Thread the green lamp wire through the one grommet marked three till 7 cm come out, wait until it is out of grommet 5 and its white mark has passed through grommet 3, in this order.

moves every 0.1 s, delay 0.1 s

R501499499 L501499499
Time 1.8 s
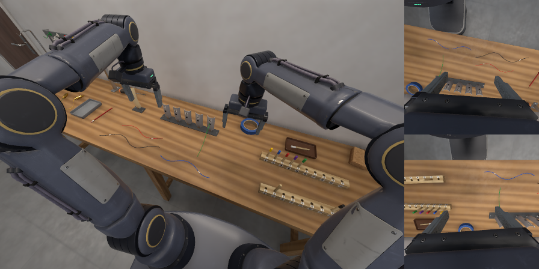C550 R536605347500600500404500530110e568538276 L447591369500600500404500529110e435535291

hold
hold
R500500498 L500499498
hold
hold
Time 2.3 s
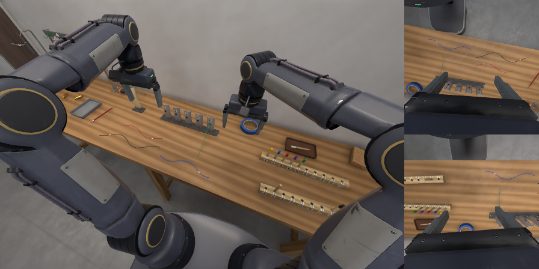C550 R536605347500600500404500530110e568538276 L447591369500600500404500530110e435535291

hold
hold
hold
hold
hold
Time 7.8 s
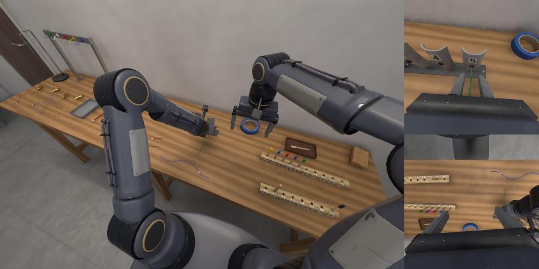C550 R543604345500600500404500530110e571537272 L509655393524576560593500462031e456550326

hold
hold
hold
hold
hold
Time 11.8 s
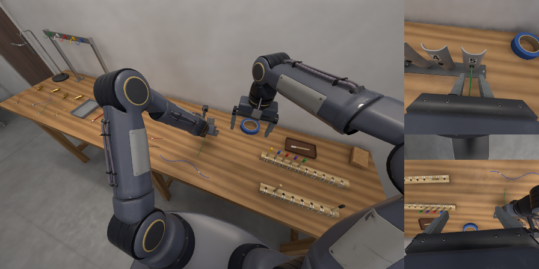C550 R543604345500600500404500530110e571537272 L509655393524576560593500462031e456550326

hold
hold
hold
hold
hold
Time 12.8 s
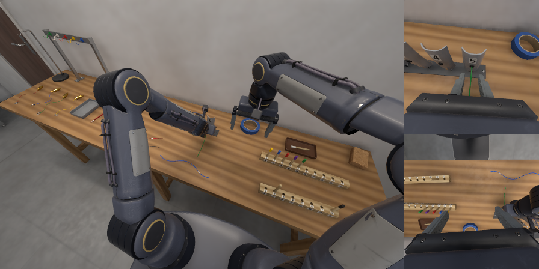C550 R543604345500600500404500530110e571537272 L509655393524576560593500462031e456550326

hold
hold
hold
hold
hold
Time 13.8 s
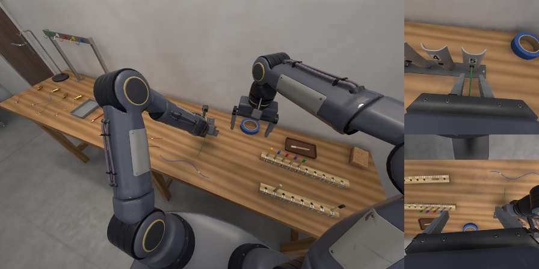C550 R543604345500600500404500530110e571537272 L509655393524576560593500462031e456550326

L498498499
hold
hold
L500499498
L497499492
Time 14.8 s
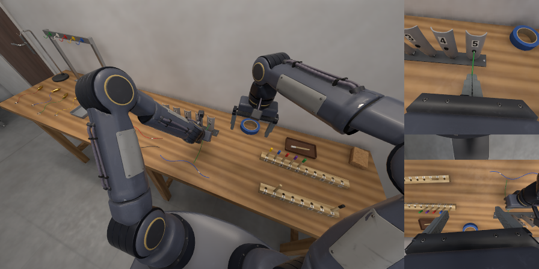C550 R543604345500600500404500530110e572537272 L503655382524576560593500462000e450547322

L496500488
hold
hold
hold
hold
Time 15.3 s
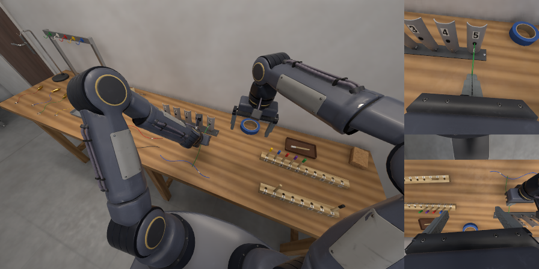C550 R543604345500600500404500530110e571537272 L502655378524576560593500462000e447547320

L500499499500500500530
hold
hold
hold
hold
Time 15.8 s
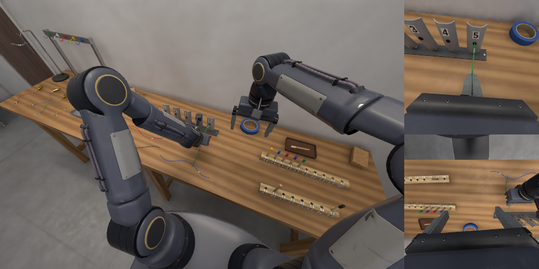C550 R543604345500600500404500530110e571537272 L502655378524577560593500462000e447547320

hold
hold
hold
L500498499
L500494500
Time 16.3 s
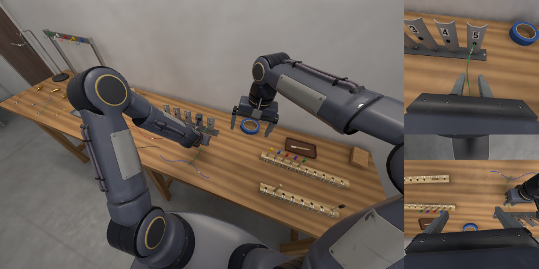C550 R543604345500600500404500530110e571537272 L502655378524577560593500462030e447547320

L502488504
L505483512
L509482520
L511487525
L512493526
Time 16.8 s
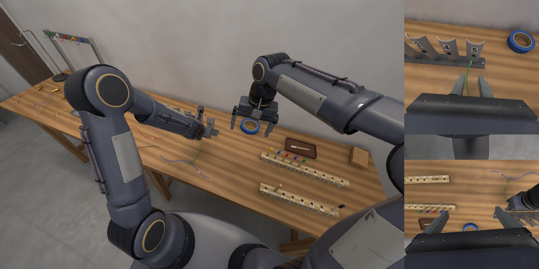C550 R543604345500600500404500530110e572537272 L505648385524576560593500462030e451543317

L509497521
L506498515
hold
L501499500
hold
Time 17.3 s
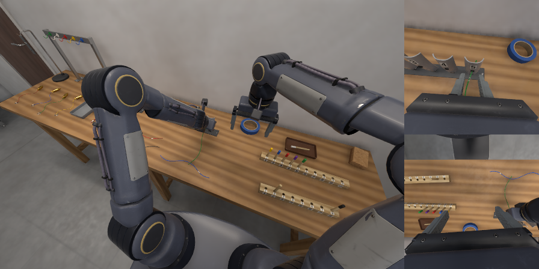C550 R543604345500600500404500530110e571537272 L508647393524577560593500462030e456545319

hold
hold
hold
hold
hold
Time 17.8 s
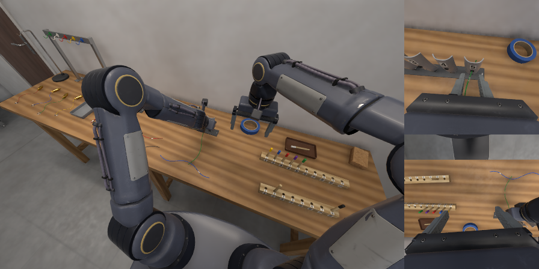C550 R543604345500600500404500530110e571537272 L508647393524577560593500462030e456545319

hold
hold
hold
hold
hold
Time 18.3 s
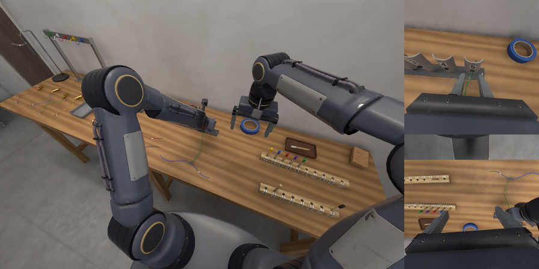C550 R543604345500600500404500530110e571537272 L508647393524577560593500462030e456545319

hold
hold
hold
hold
hold
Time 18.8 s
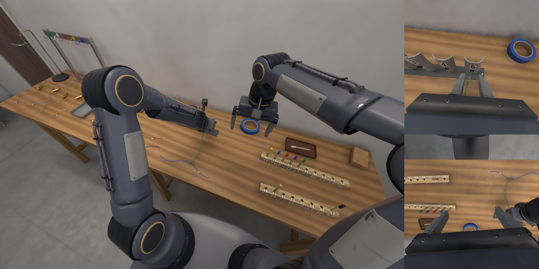C550 R543604345500600500404500530110e571537272 L508647393524577560593500462030e456545319

hold
hold
hold
hold
hold
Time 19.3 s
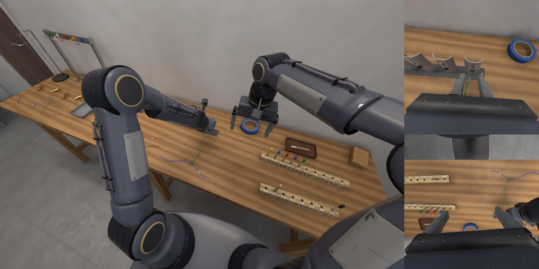C550 R543604345500600500404500530110e571537272 L508647393524577560593500462030e456545319

hold
hold
hold
hold
hold
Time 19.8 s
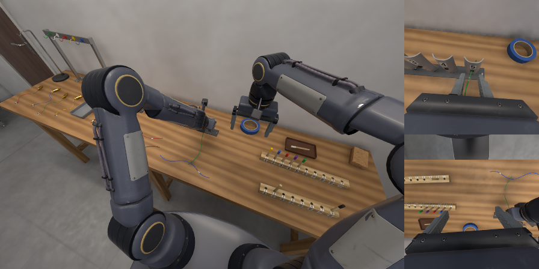C550 R543604345500600500404500530110e571537272 L508647393524577560593500462030e456545319

L500499500500504500497
L499500501500508500492
L498503502499513501500e487506507
L499506503499516501490
L499509504500514500500
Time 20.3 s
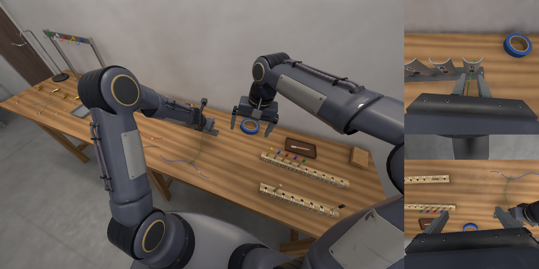C550 R543604345500600500404500530110e571537272 L508648394532577555586500449020e453546321

L499511502500511500500
L500509500500506500500
L500507499
L501503498
hold
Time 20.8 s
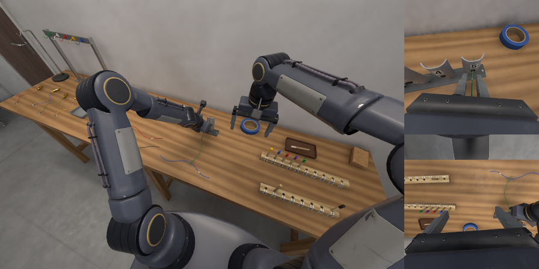C550 R543604345500600500404500530110e572537272 L508652395539578550579500438020e445552326

hold
L500499499500500500480
hold
L500500499
hold
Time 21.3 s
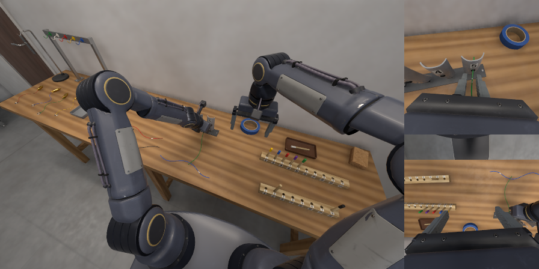C550 R543604345500600500404500530110e572537272 L508653395539578550579500439020e445552327

hold
hold
hold
hold
L497499495
L493499491
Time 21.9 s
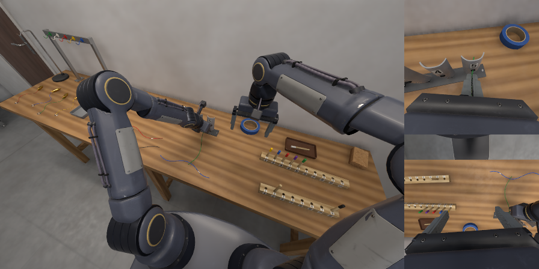C550 R543604345500600500404500530110e571537272 L508653395539578550579500439002e445552327

L490499486
L487500483e519484484
L486500482e525483482
L485499485500499500500e519487485
L482499493500496500500e511492490
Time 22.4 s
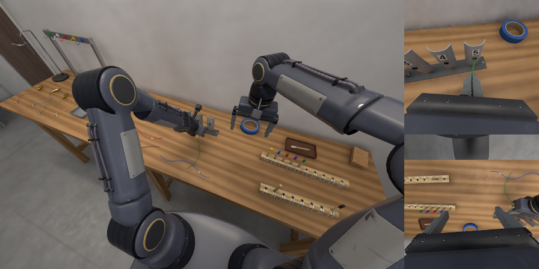C550 R543604345500600500404500530110e572537272 L502653388539577550579500438002e452545319

L479500501500493500500e507496495
L474500507500490500500e505498497
L469499510501487501500e505499498
L467499511501486501500e505499499
L467499511500487500500e504500500
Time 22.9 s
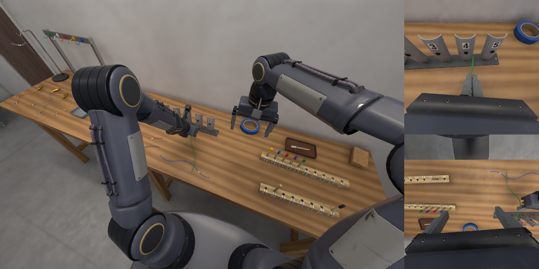C550 R543604345500600500404500530110e571537272 L489653390531577555587500451002e456542316

L470499511500488500500e503501501
L472499511500489500500e503502502
L479500508500491500500e502502503
L488499506500494500500
L496499504
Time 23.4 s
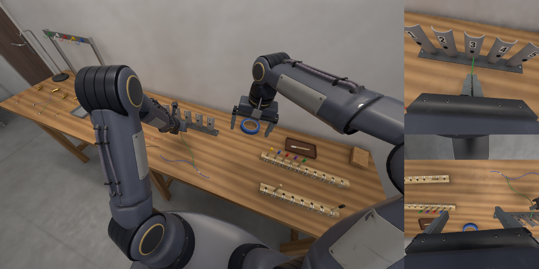C550 R543604345500600500404500530110e572537272 L473653396519577561596499471002e457543316

hold
hold
L500499499
hold
hold
L501499500
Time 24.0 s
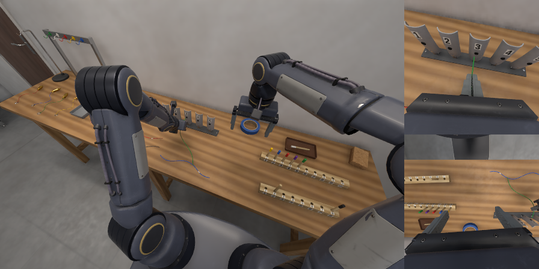C550 R543604345500600500404500530110e572537272 L472653397517577561596500473002e456543317

L502498501501501500500
L503498501
hold
L502499500
hold
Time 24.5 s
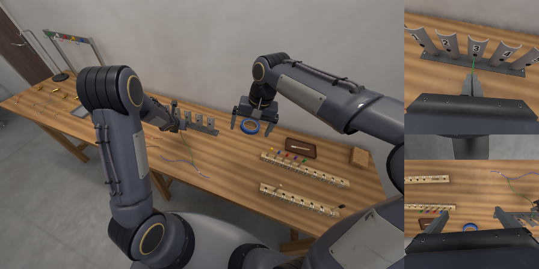C550 R543604345500600500404500530110e572537272 L473653398518577561596500472002e457543317

hold
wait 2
L501499500
L501499501
L501499501
L501499501
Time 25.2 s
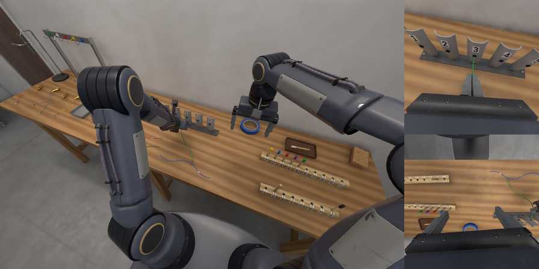C550 R543604345500600500404500530110e572537272 L473653399518577561596500472002e457543317

L501499501
L501499500
L501499499
hold
hold
L501499500
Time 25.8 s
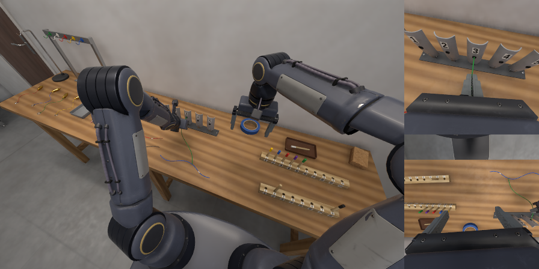C550 R543604345500600500404500530110e572537272 L474652399518577561596500472002e456544318

L502499502
L502500506
L503500509
L504499511
L505499512
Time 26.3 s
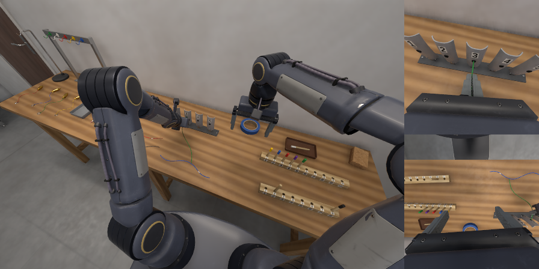C550 R543604345500600500404500530110e572537272 L475653402518577561596500472002e455545319

L505500511
L504499510
L503498507
L502499503
hold
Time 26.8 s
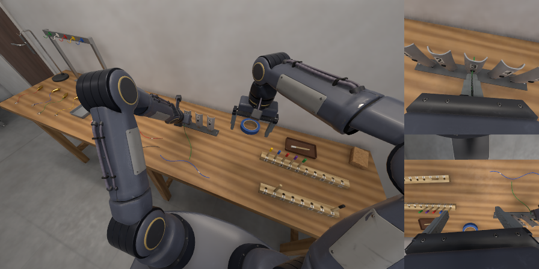C550 R543604345500600500404500530110e572537272 L477653408518577561596500472002e450548323

hold
hold
L500499499500500500524
hold
hold
hold
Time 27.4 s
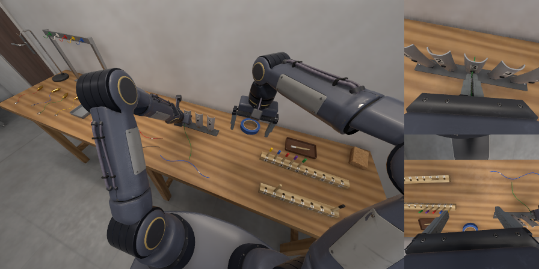C550 R543604345500600500404500530110e572537272 L477653409518577561596500472010e450549323

hold
hold
L501498498499500501500
L501494498497500501500
L498485498494499502500
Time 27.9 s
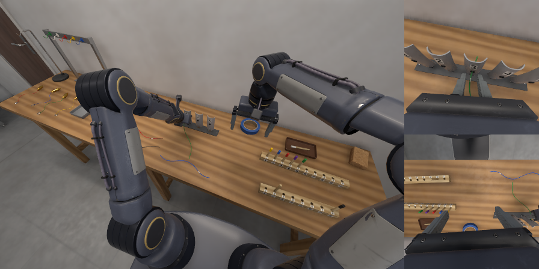C550 R543604345500600500404500530110e572537272 L477653408518577561596500472026e449549323

L496476497491499503500
L497472496489499503500
L499471496487499503500
L501476500487499503503
L503483507486499504500
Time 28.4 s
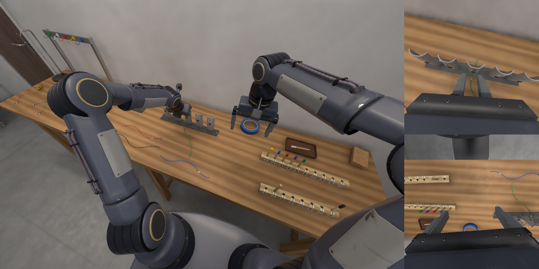C550 R543604345500600500404500530110e572537272 L476641407512588547597500474026e435550321

L507490514486498504505
L510496521486498504500
L511499524485498504507
L511500524485497504500
L508503519488497503500
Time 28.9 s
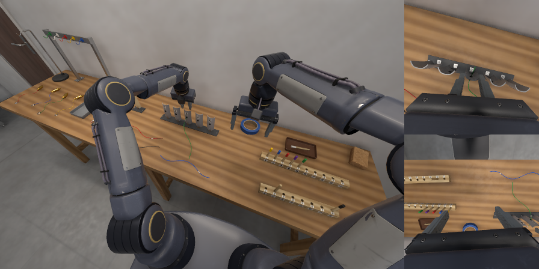C550 R543604345500600500404500530110e572537272 L480636416505598521597500477033e443562335

L506509512490498502500
L502515505493499502500
L500520500494500502500
L499520499495500502500e506525511
L500515499496500501500e503523509
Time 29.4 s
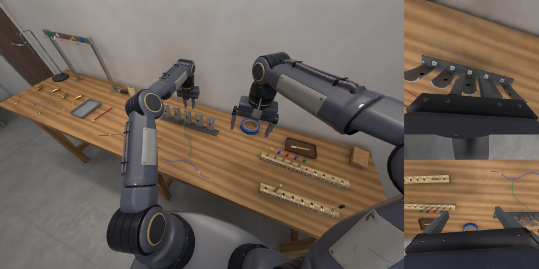C550 R543604345500600500404500530110e571537272 L482643422501600502598500479033e456579347

L500510499e501516507
hold
hold
hold
hold
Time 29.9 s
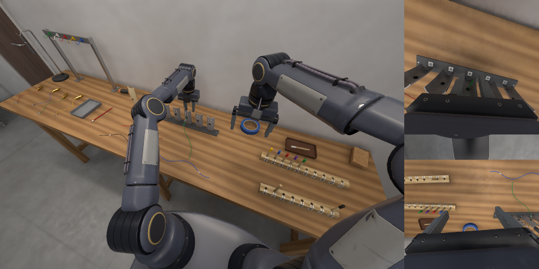C550 R543604344500600500404500530110e572537272 L482648422500600499598500479033e456585349

hold
hold
hold
hold
hold
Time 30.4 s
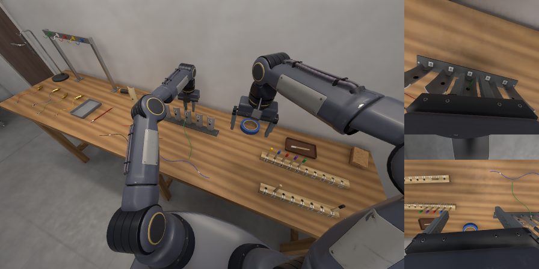C550 R543604345500600500404500530110e572537272 L482648423500600499598500479033e456585349

hold
hold
hold
hold
hold
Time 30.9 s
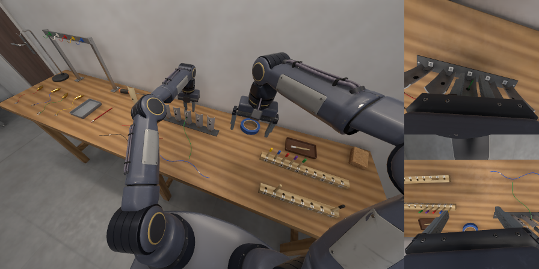C550 R543604345500600500404500530110e572537272 L482647423500600499598500479033e456585349

hold
hold
hold
hold
hold
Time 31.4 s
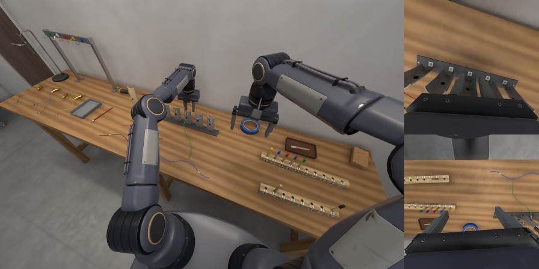C550 R543604345500600500404500530110e572537272 L482647423500600499598500479033e456585349

hold
hold
hold
hold
hold
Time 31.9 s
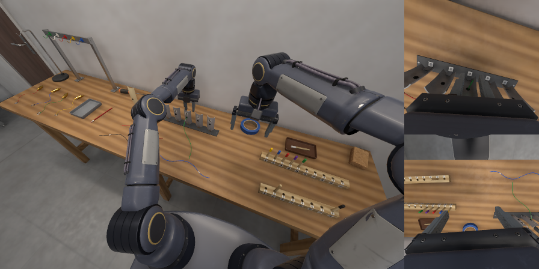C550 R543604345500600500404500530110e572537272 L482647423500600499598500479033e456585349

hold
hold
hold
hold
hold
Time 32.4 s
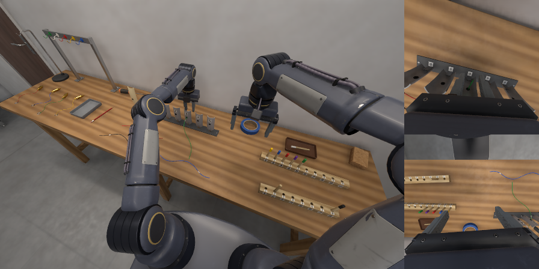C550 R543604345500600500404500530110e572537272 L482647423500600499598500479033e456585349

hold
hold
hold
hold
hold
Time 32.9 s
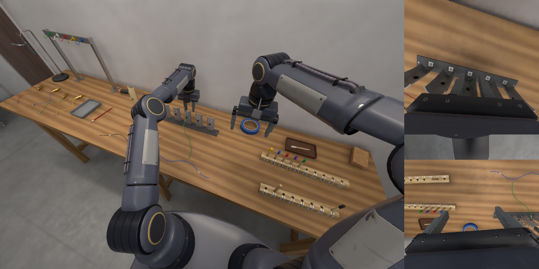C550 R543604345500600500404500530110e572537272 L482647423500600499598500479033e456585349

hold
hold
hold
hold
hold
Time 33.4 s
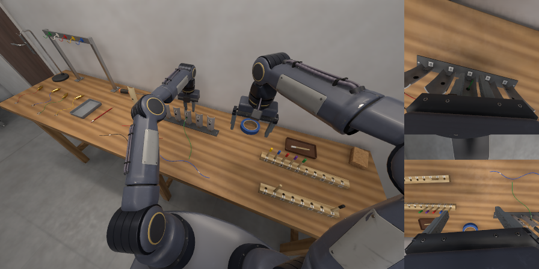C550 R543604345500600500404500530110e572537272 L482647423500600499598500479033e456585349

hold
hold
hold
hold
hold
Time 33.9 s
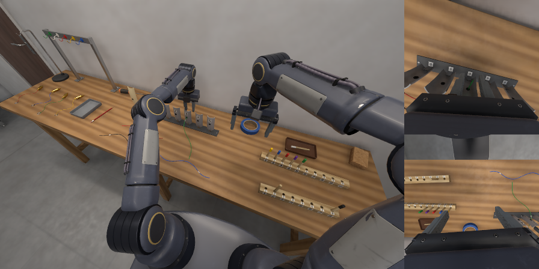C550 R543604345500600500404500530110e572537272 L482647423500600499598500479033e456585349

hold
hold
hold
hold
hold
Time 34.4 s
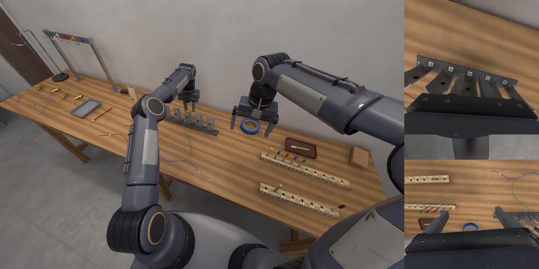C550 R543604345500600500404500530110e572537272 L482647423500600499598500479033e456585349

hold
hold
hold
hold
hold
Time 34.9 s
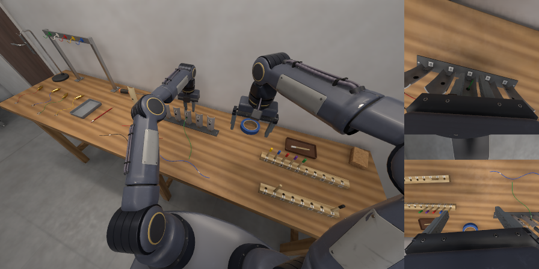C550 R543604345500600500404500530110e572537272 L482647423500600499598500479033e456585349

hold
L501502496499501501497
L502505494499502501492
L502508493499503500500e495505502
L500509493498504500489e492510502
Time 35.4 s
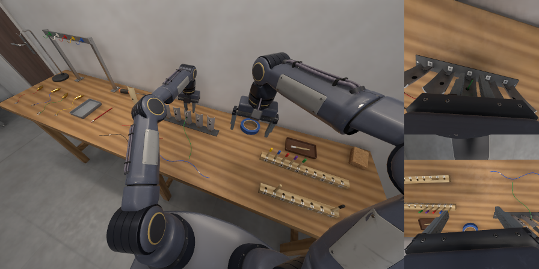C550 R543604345500600500404500530110e572537272 L483649421499600498598500478033e456585349

L499509493498504500500e492511503
L499506495499503501500e495508502
L499503496
hold
L500499499
